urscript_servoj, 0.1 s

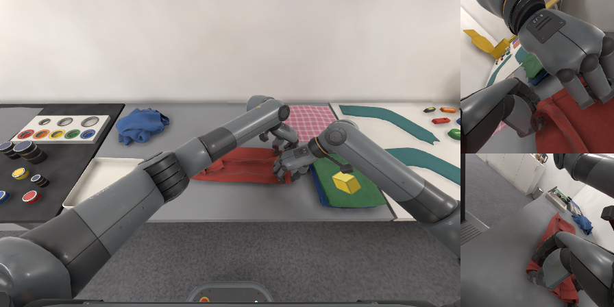R joints 17 58 -23 116 90 -76 -52, 467 -194 798, 0 0 -100, -1 100 0, 20, tips 17 28 124, 25 65 124, 6 64 123, -14 65 121. L joints 64 -1 -48 54 70 -64 -40, 582 -199 798, 1 -1 -100, 0 100 -1, 19, tips 17 -31 123, 25 -67 125, 6 -66 125, -14 -66 121. Torso joints 583. Base. Head 0 50. Camera 125 0 1333, 64 0 -76, 0 -100 0
servoj([0.3010, 1.0055, -0.4039, 2.0162, 1.5715, -1.3259, -0.9121]) # right
rq_move(203) # right
set_thumb([0.017, 0.028, 0.124]) # right
set_index([0.025, 0.065, 0.124]) # right
set_middle([0.006, 0.064, 0.123]) # right
set_ring([-0.014, 0.065, 0.121]) # right
servoj([1.1119, -0.0211, -0.8409, 0.9353, 1.2239, -1.1216, -0.6899]) # left
rq_move(205) # left
set_thumb([0.017, -0.031, 0.123]) # left
set_index([0.025, -0.067, 0.125]) # left
set_middle([0.006, -0.066, 0.125]) # left
set_ring([-0.014, -0.066, 0.121]) # left
set_torso([0.583])
set_base([0.000, 0.000, 0.0000])
set_head([0.0007, 0.8723])

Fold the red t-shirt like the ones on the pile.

servoj([0.3058, 1.0016, -0.4113, 2.0062, 1.5702, -1.3302, -0.9132]) # right
rq_move(235) # right
set_thumb([0.018, 0.040, 0.121]) # right
set_index([0.025, 0.059, 0.123]) # right
set_middle([0.006, 0.063, 0.123]) # right
set_ring([-0.014, 0.061, 0.121]) # right
servoj([1.1125, -0.0263, -0.8405, 0.9146, 1.2295, -1.1179, -0.7030]) # left
rq_move(226) # left
set_thumb([0.018, -0.039, 0.121]) # left
set_index([0.024, -0.060, 0.123]) # left
set_middle([0.006, -0.064, 0.124]) # left
set_ring([-0.014, -0.061, 0.121]) # left
set_base([0.000, 0.000, 0.0003])
